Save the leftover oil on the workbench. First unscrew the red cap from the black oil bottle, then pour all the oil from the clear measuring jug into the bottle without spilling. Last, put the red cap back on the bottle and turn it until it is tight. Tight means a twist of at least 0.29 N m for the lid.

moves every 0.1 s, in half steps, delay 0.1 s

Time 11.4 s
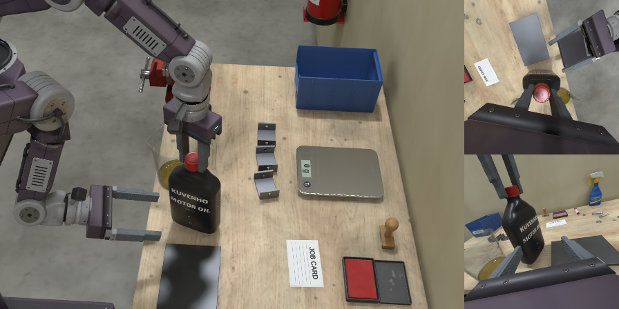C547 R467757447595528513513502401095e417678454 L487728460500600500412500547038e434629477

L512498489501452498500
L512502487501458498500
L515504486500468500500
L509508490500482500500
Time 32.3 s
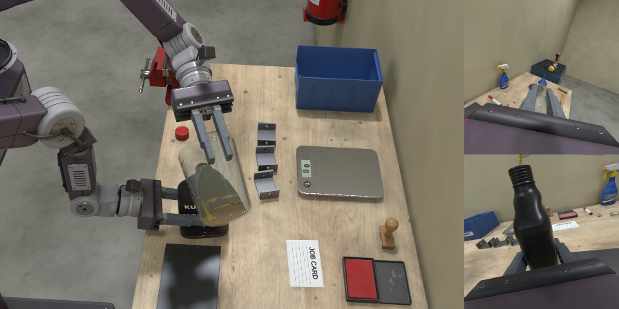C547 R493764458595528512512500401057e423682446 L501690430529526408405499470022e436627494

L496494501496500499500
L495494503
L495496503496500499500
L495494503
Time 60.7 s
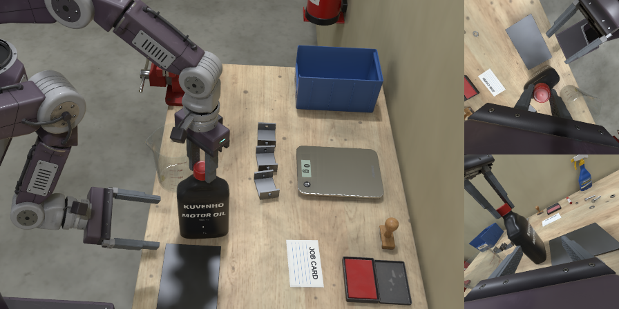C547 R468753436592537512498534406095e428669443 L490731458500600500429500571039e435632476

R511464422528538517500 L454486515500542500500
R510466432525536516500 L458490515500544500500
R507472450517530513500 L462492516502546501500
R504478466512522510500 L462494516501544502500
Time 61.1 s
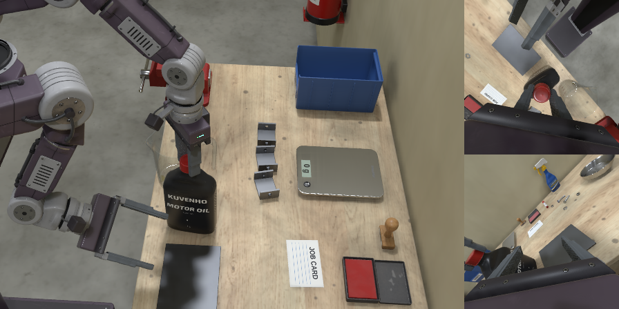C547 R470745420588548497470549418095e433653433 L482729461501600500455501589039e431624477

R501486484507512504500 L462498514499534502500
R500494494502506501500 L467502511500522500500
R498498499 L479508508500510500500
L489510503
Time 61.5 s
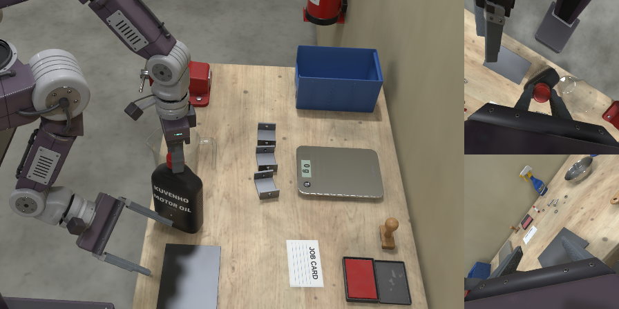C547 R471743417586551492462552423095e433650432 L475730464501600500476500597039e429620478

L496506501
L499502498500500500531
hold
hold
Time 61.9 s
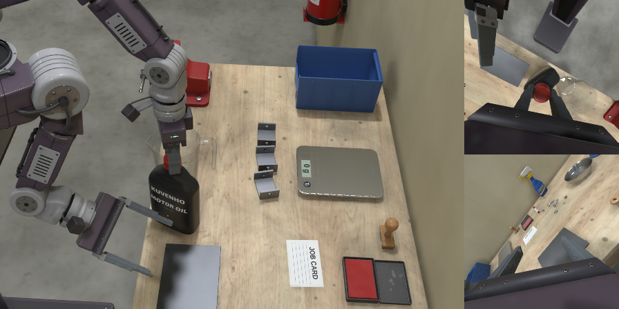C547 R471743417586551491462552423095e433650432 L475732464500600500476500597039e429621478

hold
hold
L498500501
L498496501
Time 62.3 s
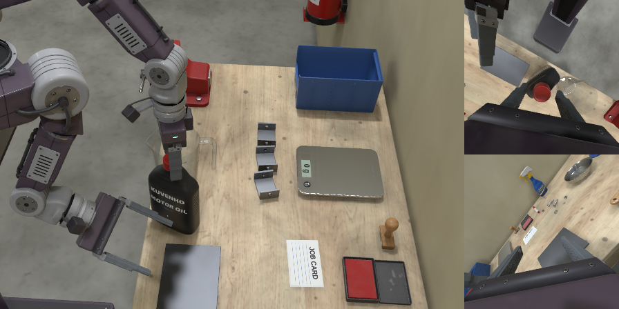C547 R471744417586551491462552423095e433650432 L475732464500600500476500597070e429621478

L496480501
L496462499
L498438499
L498422499
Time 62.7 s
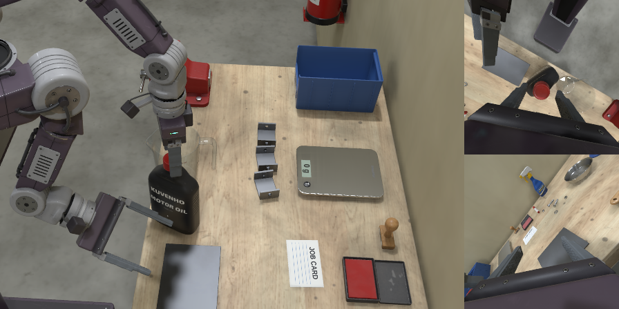C547 R471743417586551491462552423095e433650432 L475727464500600500476500597070e426617479

L498420501
L498428499
L498444499
L498462499
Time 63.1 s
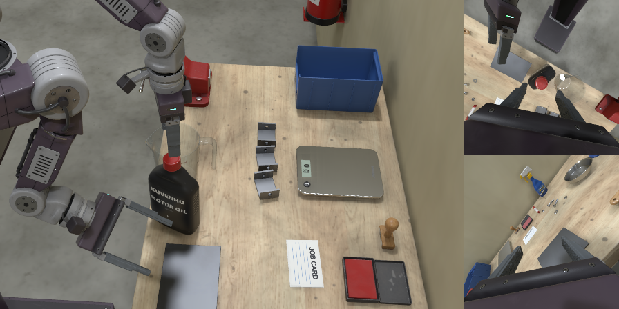C547 R471743417586551491462552423095e433650432 L475711464501600500476500597070e421611481

L498480499
L498492499
hold
hold
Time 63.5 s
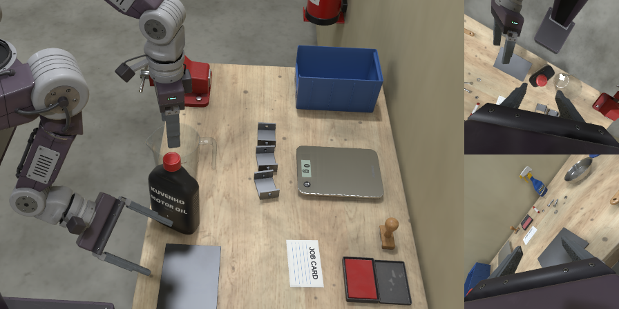C547 R471743417586551491462552423095e433650432 L475707464500600500476500597070e420610481

hold
hold
L498500501
hold
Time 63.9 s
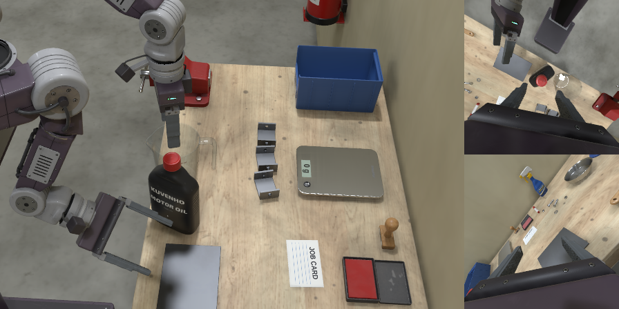C547 R471743417586551491462552423095e433650432 L475707464500600500476500597070e420610481

hold
hold
hold
hold
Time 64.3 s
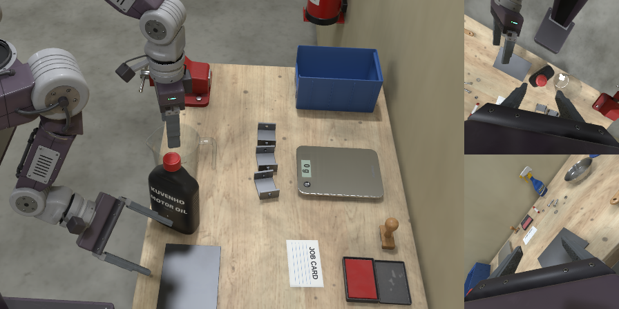C547 R471743417586551491462552423095e433650432 L475707464500600500476500597070e420610481

hold
hold
hold
hold
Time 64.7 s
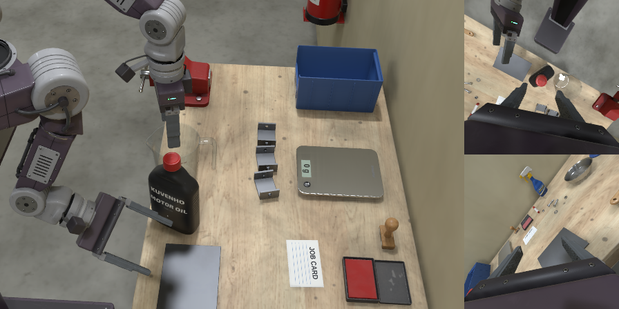C547 R471743417586551491462552423095e433650432 L475707464500600500476500597070e420610481

hold
hold
hold
hold
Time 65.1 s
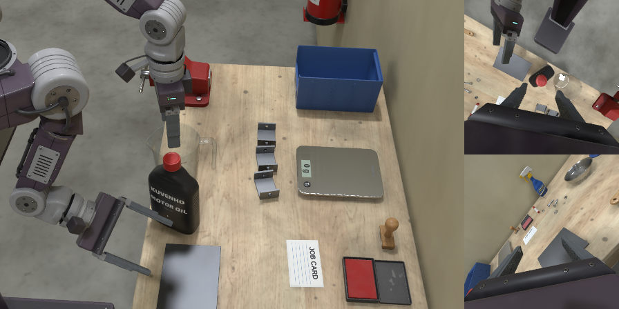C547 R471743417586551491462552423095e433650432 L475707464500600500476500597070e420610481

hold
hold
hold
hold
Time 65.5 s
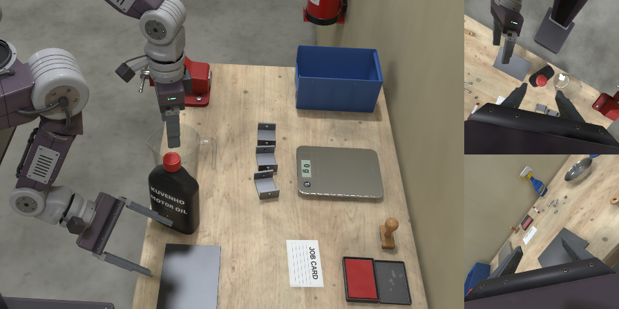C547 R471743417586551491462552423095e433650432 L475707464500600500476500597070e420610481

done
